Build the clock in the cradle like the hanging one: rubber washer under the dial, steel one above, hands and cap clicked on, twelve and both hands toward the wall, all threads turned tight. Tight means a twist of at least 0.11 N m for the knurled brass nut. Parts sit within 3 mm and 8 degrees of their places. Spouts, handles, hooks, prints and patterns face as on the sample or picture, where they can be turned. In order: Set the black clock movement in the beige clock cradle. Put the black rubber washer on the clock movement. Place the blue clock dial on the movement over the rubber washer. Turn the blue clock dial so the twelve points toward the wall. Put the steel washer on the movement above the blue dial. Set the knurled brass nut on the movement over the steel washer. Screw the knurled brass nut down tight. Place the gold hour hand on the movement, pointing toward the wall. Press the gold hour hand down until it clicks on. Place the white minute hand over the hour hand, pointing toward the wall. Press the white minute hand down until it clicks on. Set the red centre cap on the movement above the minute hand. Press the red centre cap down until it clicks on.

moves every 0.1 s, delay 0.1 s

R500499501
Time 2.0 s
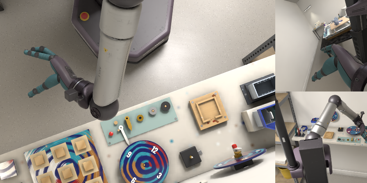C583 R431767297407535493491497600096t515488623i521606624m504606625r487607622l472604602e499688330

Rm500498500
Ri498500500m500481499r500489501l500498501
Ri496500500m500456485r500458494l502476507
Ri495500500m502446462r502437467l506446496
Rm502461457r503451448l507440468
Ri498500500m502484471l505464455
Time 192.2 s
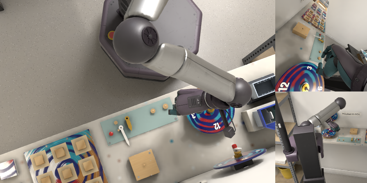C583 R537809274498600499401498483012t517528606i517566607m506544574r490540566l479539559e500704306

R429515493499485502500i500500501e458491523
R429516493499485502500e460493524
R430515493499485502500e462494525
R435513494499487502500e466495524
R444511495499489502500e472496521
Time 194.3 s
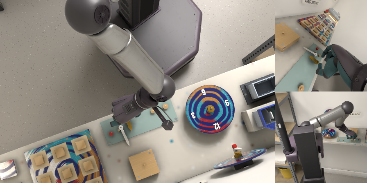C583 R496822270495600497411494455013t517528606i517566608m506544574r490540566l479539560e478702320

R501516500e499515496
R500508501
R500505502
R500502501
R500501501
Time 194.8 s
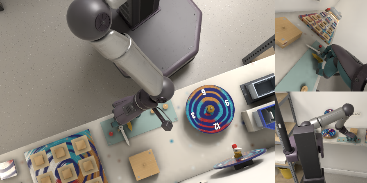C583 R496827269495600497411494455013t517528606i517566608m506544574r490540566l479539560e478708318

hold
R500500501
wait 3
Rt500505500i500495500
hold
Ri501495500
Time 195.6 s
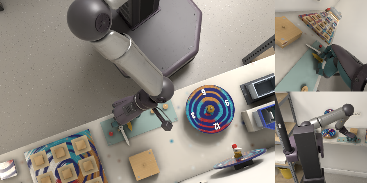C583 R496828269495600497411494455007t517531606i518563608m506544574r490540566l479539560e479708318

Ri501495500
Rt500501500i501495500
Rt500496500
Rt500500499i500498498m500500499
Rt501504498i500497497m500500497r500500497l500500498
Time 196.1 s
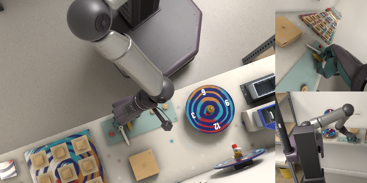C583 R496828269495600497411494455006t517530606i519558608m506544574r490540566l479539560e479708318

R500498501t501506498i500498498l501500497
R500495501t501505498i501497499m500500497r500500497
R500489501t500504499i501496499m500500497r500500497l501501497
R501484501m500500497r500500497
R501481501i501495498m500500497r500500497l500500498
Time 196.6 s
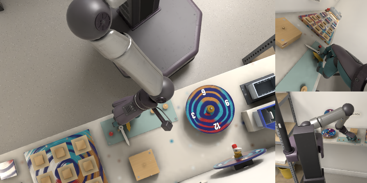C583 R495825269495600497411494455003t518533606i519558608m507544569r490540561l479540555e479706318

R501482502m500500497r500500497l500500498
R500486501
R500491501m500500497r500501498l500501498
hold
hold
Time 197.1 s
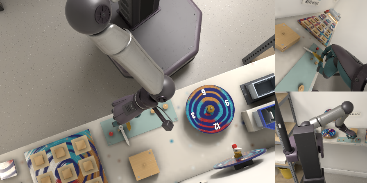C583 R496820269495600497411494455003t518533606i519558608m507544565r490541558l479540552e479702320

Rm500501498r499501499l500501499
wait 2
Rr500501499l500501499
R503498502
R508496502
R519493504e507499495
R533488505500499500500e512498492
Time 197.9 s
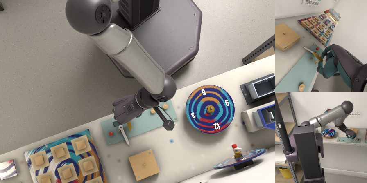C583 R498820270495600497411494455003t518533606i519558608m507545563r490542556l478542551e480701319

R547484507e518496488
R558480508500499500500e526495484
R566477509500499500500e532494481
R570476510500499500500e536495480
R571476511500498500500e539496480
